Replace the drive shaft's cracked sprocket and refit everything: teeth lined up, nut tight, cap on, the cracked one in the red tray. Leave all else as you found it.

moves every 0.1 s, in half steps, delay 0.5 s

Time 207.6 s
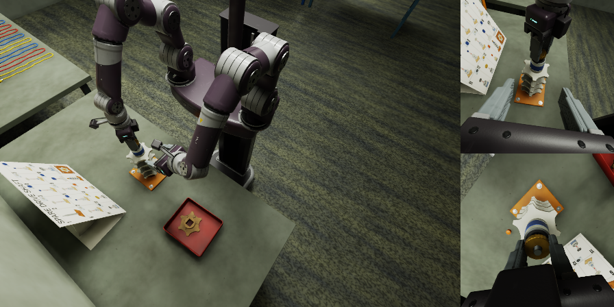C559 R411686373500600500524500403037e432572407 L442668349435557549560499580072e508584357

R501502503502612501500
R501502503500612500500
R501502503500612500500
R501502503500612500500
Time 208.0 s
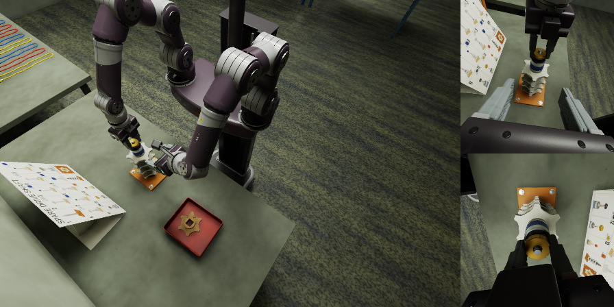C559 R411686373500600500446500416037e432572407 L442668350435557549560500580072e508584357

R501502503500612500500
R501504503500614500500
R501504503500614500500
R501504503500612500500
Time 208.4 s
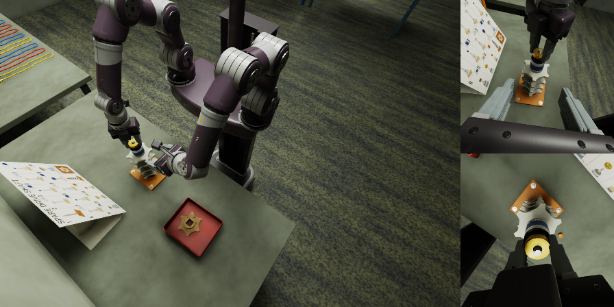C559 R411686373499600500404499473037e432572407 L442668349435557549560499580072e508584357

R501504503500612500500
R501504503499612502500
R501504503502612501500
R501504503500612500500
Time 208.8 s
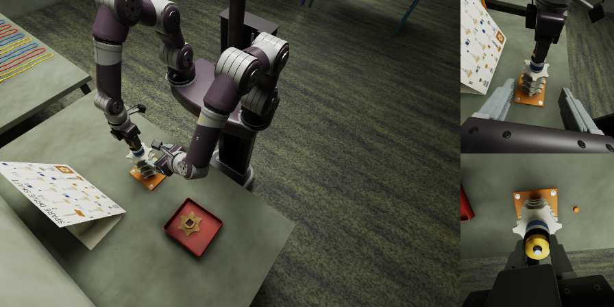C559 R411686373500600500415500552037e432572407 L442668350435557549560500580072e508584357

R501504503500614500500
R501504503500614500500
R501506503500612500500
R501506503500612500500
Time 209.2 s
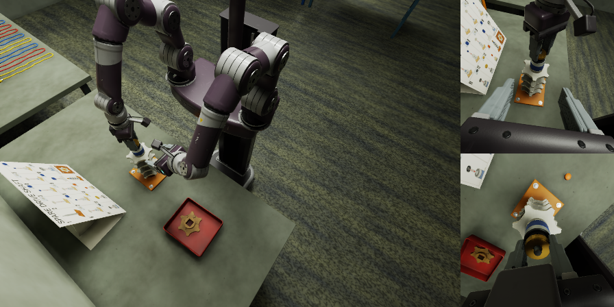C559 R411686373499600500490500600037e432572407 L442668350435557549560500580072e508584357

R501506503500612500500
R501506503502612501500
R501506503502612501500
R501506503500588500500
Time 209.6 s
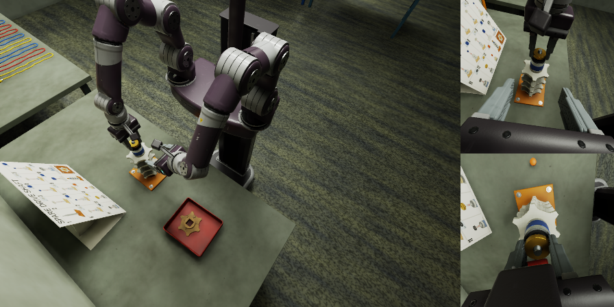C559 R411686373500600500567500575037e432572407 L442668350435557549560500580072e508584357

R501506503500546500500
hold
hold
hold
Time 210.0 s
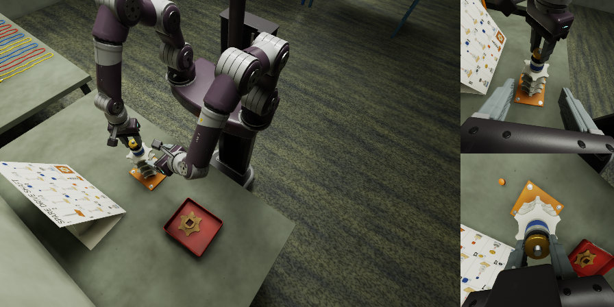C559 R411687373500600500599500513037e432573407 L442668350435557549560500580072e508584357

R501506503500498500512
hold
hold
hold
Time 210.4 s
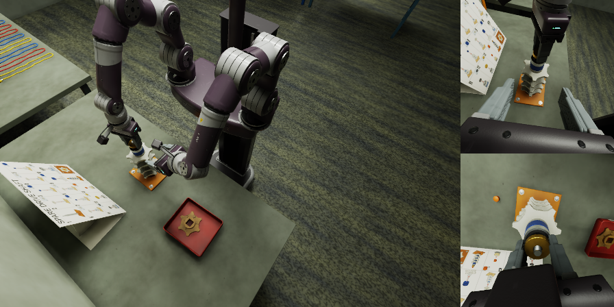C559 R411687373500600500596500472037e432573407 L442668350435557549560500580072e508584357

R501496503499476502500
R501498503500432500500
R502498501500400500500
R500498500500388500500
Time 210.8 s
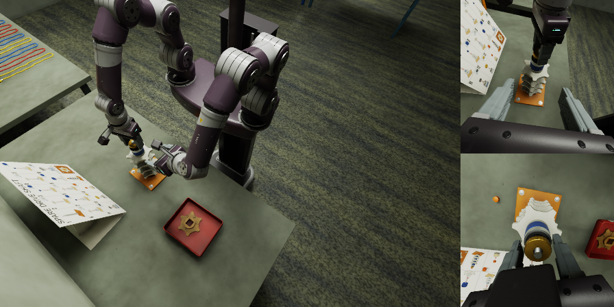C559 R411688373500600500596500472049e431573406 L442668349435557549560499580072e508584357

R500498500500386500500
R502498501500388500500
R501498503500388500500
R501498503500388500500
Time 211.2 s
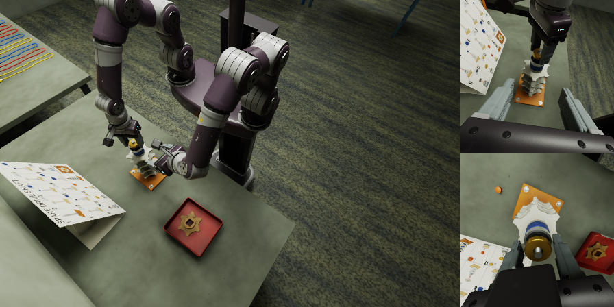C559 R411687373500600500600500504049e432573406 L442668350435557549560500580072e508584358

R502498501501388498500
R502498501501388498500
R502498501500388500500
R501498503500388500500
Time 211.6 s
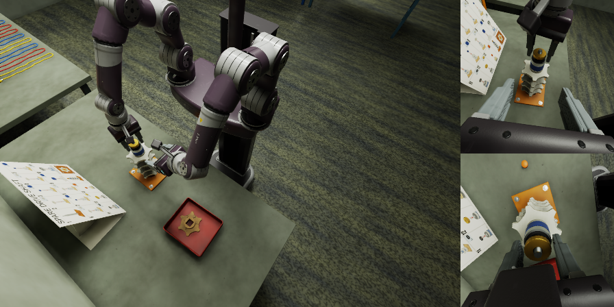C559 R411687373499600500572501569049e432573406 L442668349435557549560499580072e508584357

R501498503500386500500
R501498503500386500500
R502498501500388500500
R502498501500388500500
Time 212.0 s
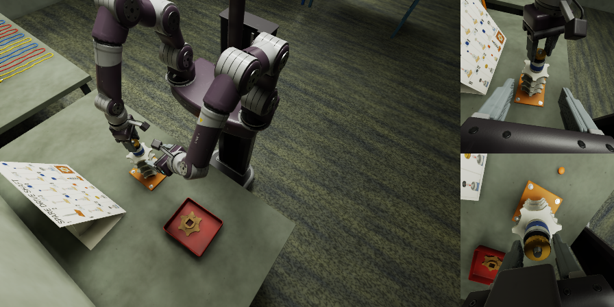C559 R411687373499600500489500599049e432573406 L442668350435557549560499580072e508584358

R502498501500388500500
R501498503500388500500
R501498503500388500500
R501498503500388500500
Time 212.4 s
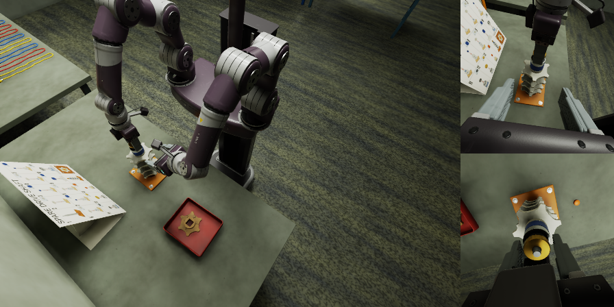C559 R411687373499600500419499559049e432573407 L442668350435557549560499580072e508584358

R502498501502388501500
R502498501502388501500
R502498501500388500500
R501498503500388500500
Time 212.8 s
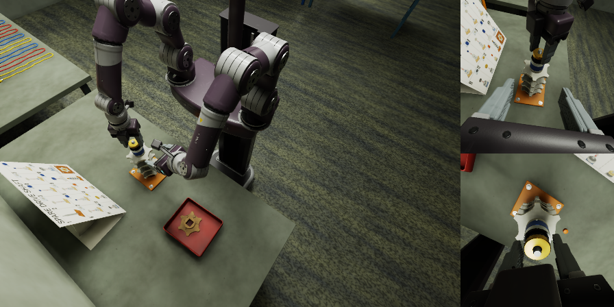C559 R411687373499600500400499491049e432573407 L442668350435557549560499580072e508584357

R501498503500386500500
R502498501500386500500
R502498501500388500500
R501498503500388500500
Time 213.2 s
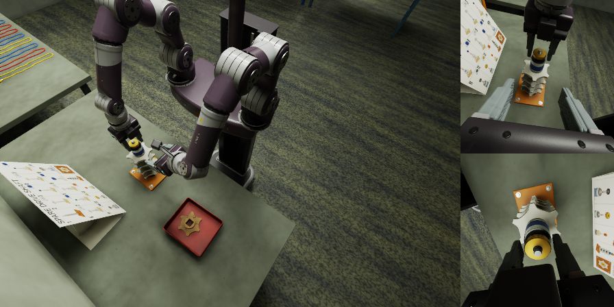C559 R411687373499600500438500421049e432573406 L442668350435557549560499580072e508584357

R501498503500412500500
R501498503500456500500
hold
hold
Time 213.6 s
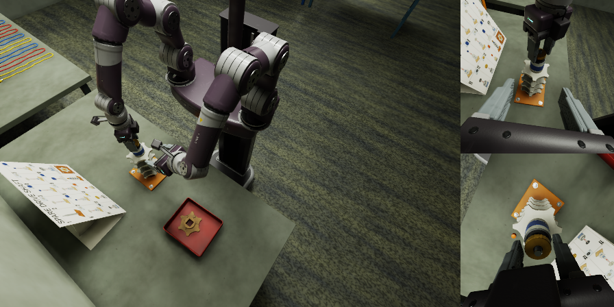C559 R411687373499600500527500404049e432572407 L442668350435557549560499580072e508584357

R502498501500502500460
R502498501500500500460
R500498500500500500460
R499498502500500500490
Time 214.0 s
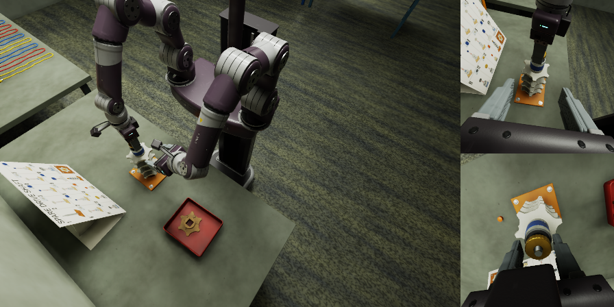C559 R411687373499600500569501428049e432572407 L442668350435557549560499580072e508584357

R499500502500526500490
R499500502500568500490
R499500502500600500500
R499500502500612500500
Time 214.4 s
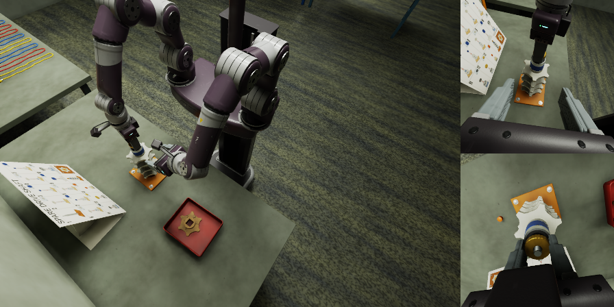C559 R411687373499600500570501428037e432572407 L442668349435557549560499580072e508584357

R499500502499614502500
R499500502499614502500
R498500504500614500500
R498502504500614500500
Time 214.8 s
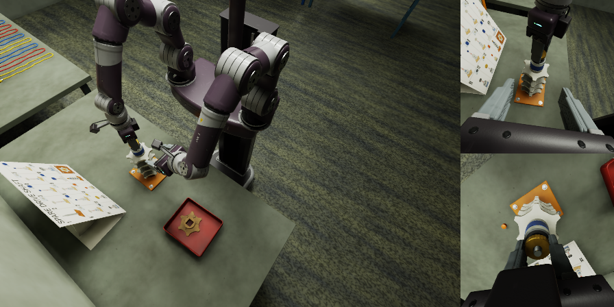C559 R411687373499600500544501410037e432572406 L442668349435557549560500580072e508584357

R498502504499614502500
R498502504499614502500
R500502504499614502500
R500502504499614502500
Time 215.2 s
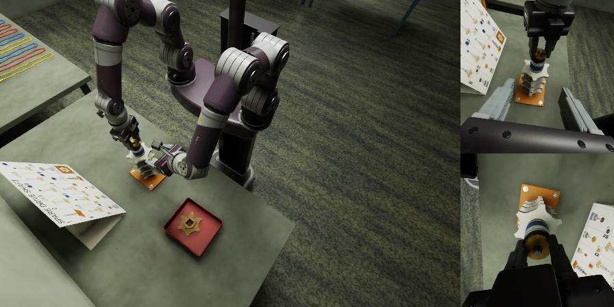C559 R411687373499600500464500407037e432572406 L442668349435557549560499580072e508584357

R500502504499614502500
R500502504499614502500
R500502504501612503500
R500502504502612501500
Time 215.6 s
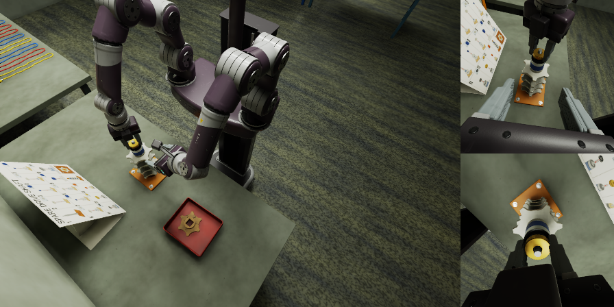C559 R411687373500600500411500454037e432573406 L442668349435557549560499580072e508584357

R500504504502614501500
R500504504502614501500
R501504503502614501500
R501504503502614501500
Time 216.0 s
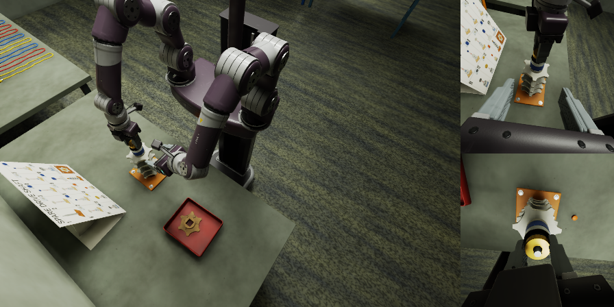C559 R411687373500600500410500543037e432573407 L442668349435557549560499580072e508584358

R501504503502614501500
R501504503502614501500
R501504503502614501500
R501504503502612501500
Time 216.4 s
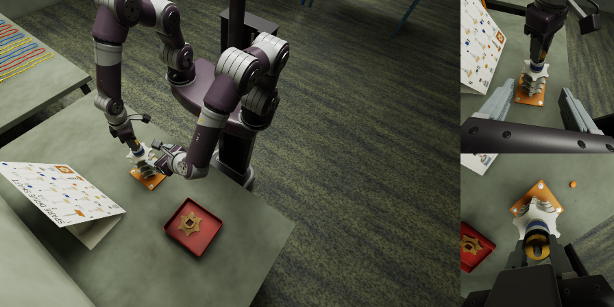C559 R411687373500600500470500595037e431573407 L442668350435557549560500580072e508584357

R501506503500612500500
R501506503500614500500
R501506503500614500500
R501506503502614501500
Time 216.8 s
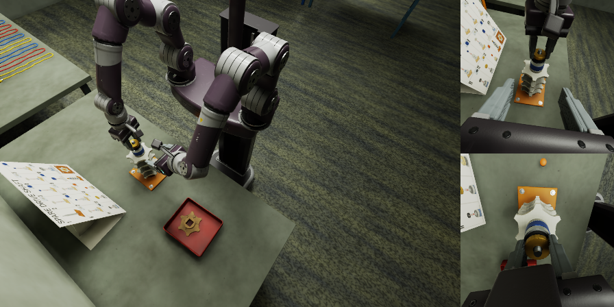C559 R411687373500600500550500587037e431573406 L442668350435557549560500580072e508584357

R501506503502590501500
R499506502500546500500
hold
hold
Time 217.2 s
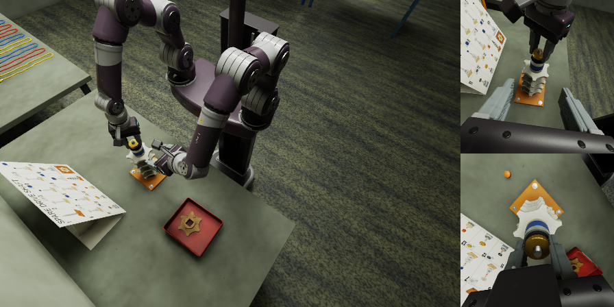C559 R411687373500600500597500523037e431573407 L442668350435557549560500580072e508584357

hold
R499506502500500500512
hold
hold
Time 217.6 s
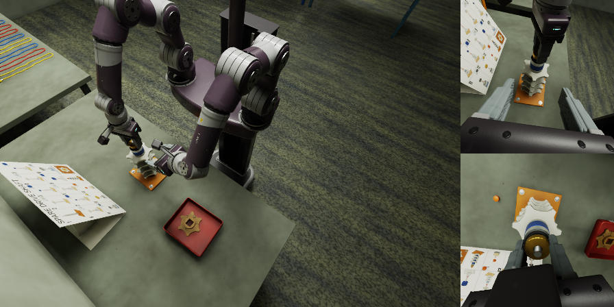C559 R411687373500600500596500473037e431573406 L442668350435557549560500580072e508584357

hold
R504496502499476502500
R504496502500432500500
R502498501500398500500
R499498502500388500500
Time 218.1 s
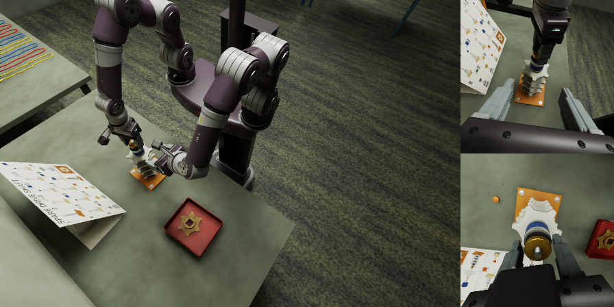C559 R411688373500600500596500472049e431573406 L442668350435557549560499580072e508584357

R501498503500388500500
R502498501500388500500
R502498501500388500500
R502498501501388498500
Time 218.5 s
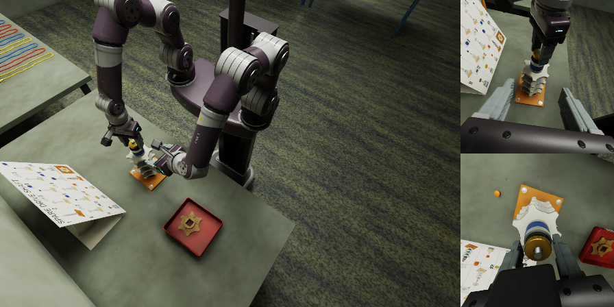C559 R411688373499600500600501494049e431573406 L442668350435557549560500580072e508584358

R501498503501388498500
R501498503500388500500
R501498503500386500500
R502498501500386500500
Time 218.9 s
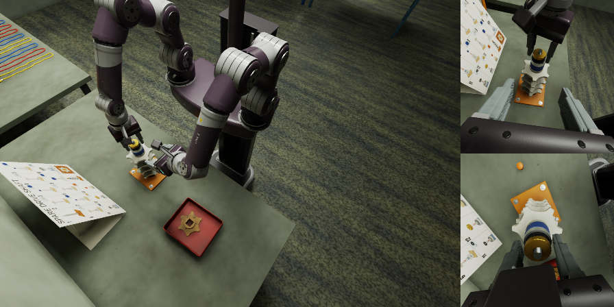C559 R411688373499600500573501569049e432573406 L442668350435557549560499580072e508584358

R502498501500388500500
R502498501500388500500
R501498503501388498500
R501498503501388498500
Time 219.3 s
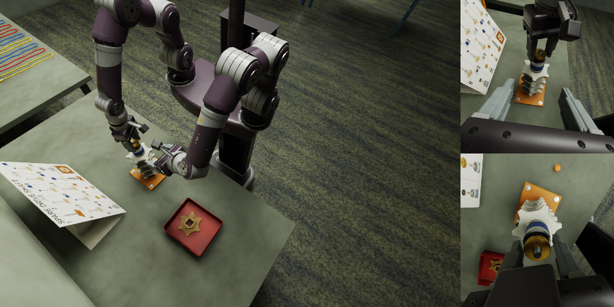C559 R410688373499600500499500600049e431573406 L442668349435557549560499580072e508584357

R502498501500388500500
R502498501500388500500
R501498503500388500500
R501498503500388500500
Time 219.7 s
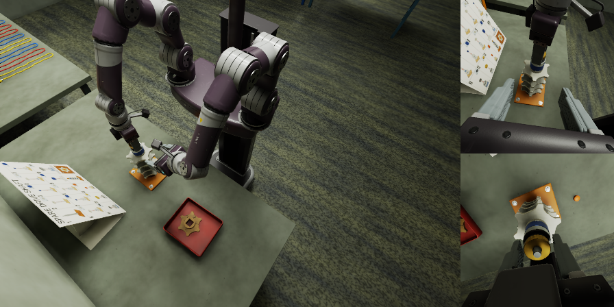C559 R411687373499600500426499567049e432573406 L442668350435557549560499580072e508584357

R502498501500388500500
R502498501500388500500
R502498501500386500500
R501498503500386500500
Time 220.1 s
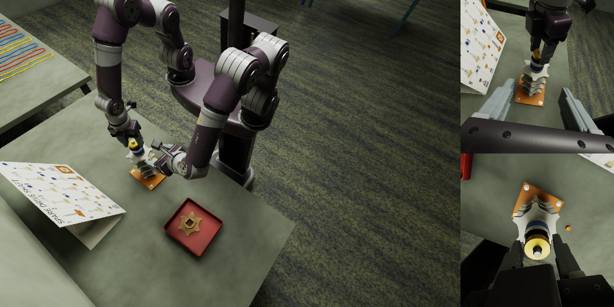C559 R411687373500600500400500491049e431573406 L442668350435557549560499580072e508584357

R501498503500388500500
R501498503500388500500
R502498501500388500500
R502498501500388500500
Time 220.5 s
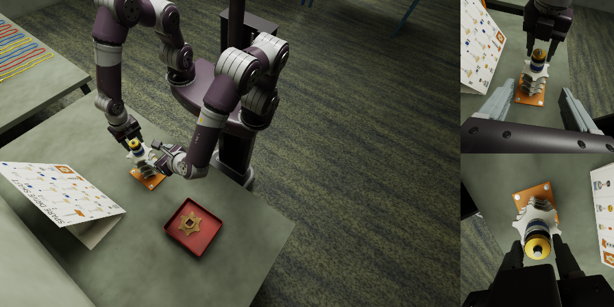C559 R411687373500600500438500421049e431573406 L442668350435557549560499580072e508584357

R502498501500412500500
R501498503500456500500
hold
hold
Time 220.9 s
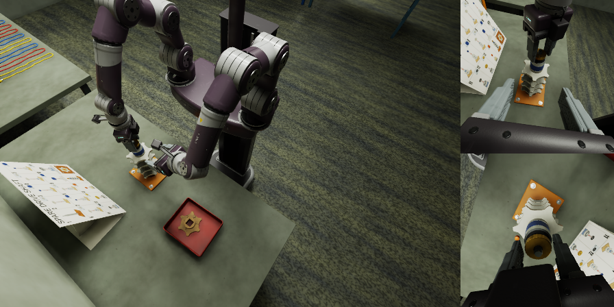C559 R411687373499600500516501401049e432573406 L442668350435557549560499580072e508584357

R500498500498500499460
R500498500498500499460
R502500501500500500460
hold
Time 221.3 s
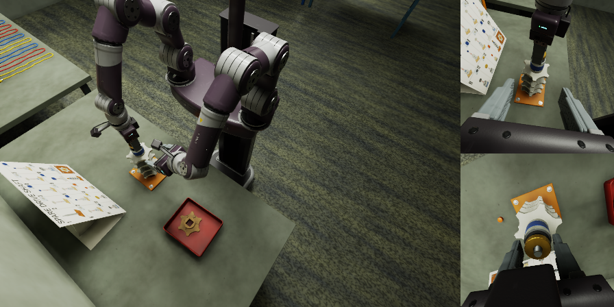C559 R411687373499600500569501428049e432573406 L442668350435557549560499580072e508584357

R501500503500526500500
R501500503500570500500
R501500503500600500500
R501500503500610500500
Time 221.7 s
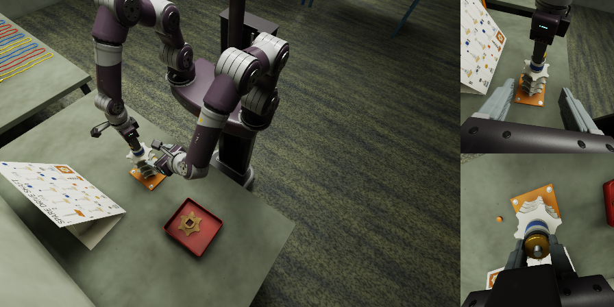C559 R411687373499600500570500428037e432573406 L442668349435557549560499580072e508584357

R501500503500612500500
R501500503500614500500
R501500503500612500500
R501502503500612500500
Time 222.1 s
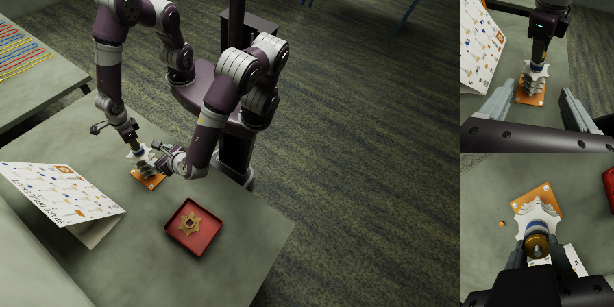C559 R411687373500600500552500414037e432573406 L442668349435557549560499580072e508584357

R501502503502612501500
R501502503502614501500
R501502503500614500500
R501502503500612500500
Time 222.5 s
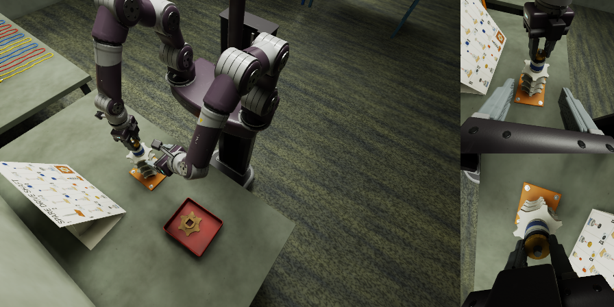C559 R411687373500600500473500404037e432573406 L442668349435557549560499580072e508584357

R501502503500612500500
R501502503500612500500
R501502503500612500500
R501504503499612502500
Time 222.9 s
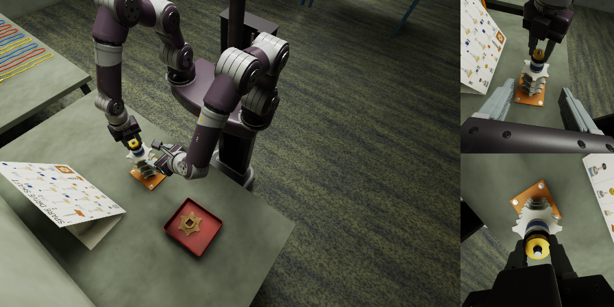C559 R411687373499600500417500445037e431573406 L442668350435557549560500580072e508584357

R501504503499614502500
R501504503500614500500
R501504503500612500500
R501504503500612500500
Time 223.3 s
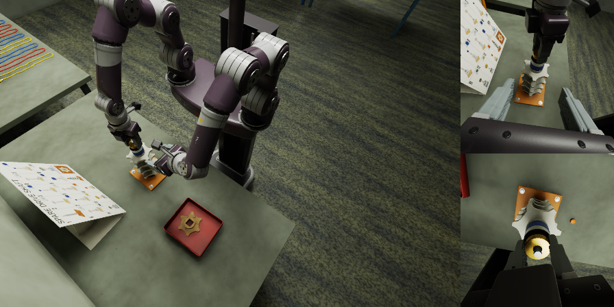C559 R411687373500600500406500534037e431573406 L442668350435557549560499580072e508584357

R501504503500612500500
R501504503500612500500
R501504503500612500500
R501506503500614500500
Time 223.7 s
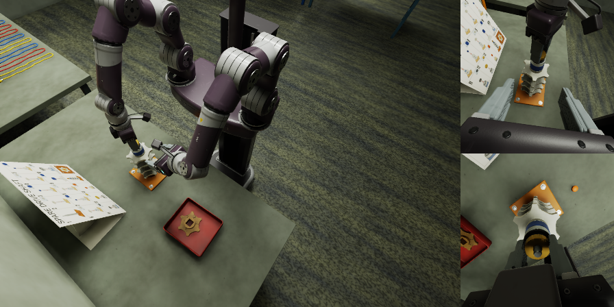C559 R411687373499600500461500592037e431573406 L442668350435557549560500580072e508584357

R501506503500614500500
R501506503500612500500
R501506503500612500500
R501506503500612500500
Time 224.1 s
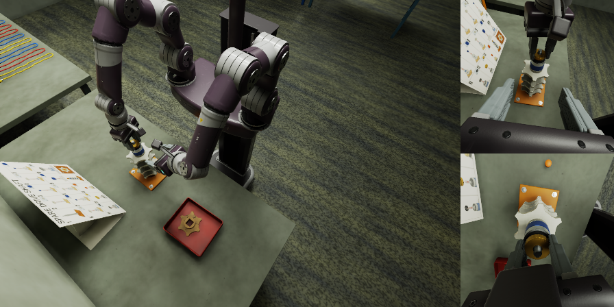C559 R411687373499600500540500591037e431573406 L442668350435557549560499580072e508584357

R501506503500588500500
R501506503500544500500
hold
R501506503500502500500
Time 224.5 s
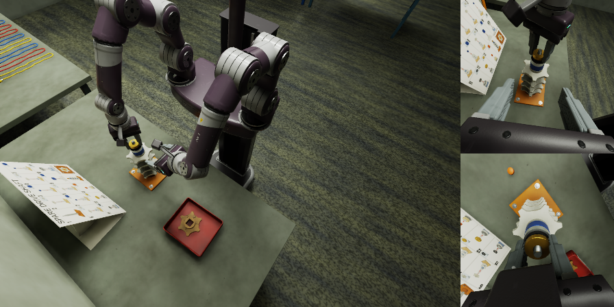C559 R411687373499600500591501542037e431573406 L442668350435557549560500580072e508584357

hold
hold
R501506503500498500512
hold
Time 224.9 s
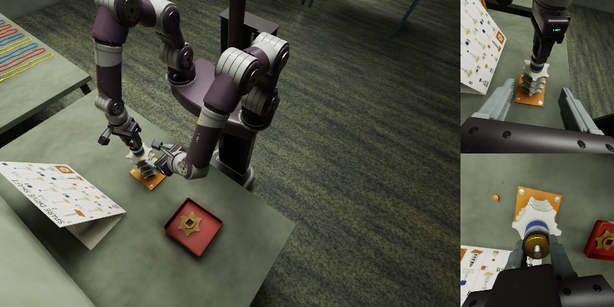C559 R411687373500600500596500473037e431573406 L442668350435557549560500580072e508584357

hold
hold
R501498503500476500500
R501498503500432500500
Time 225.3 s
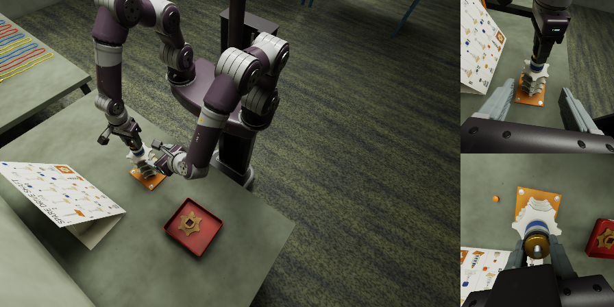C559 R411687373500600500596500472037e431573406 L442668350435557549560500580072e508584357

R502498501500400500500
R500498500500388500500
R500498500500386500500
R501498503500388500500
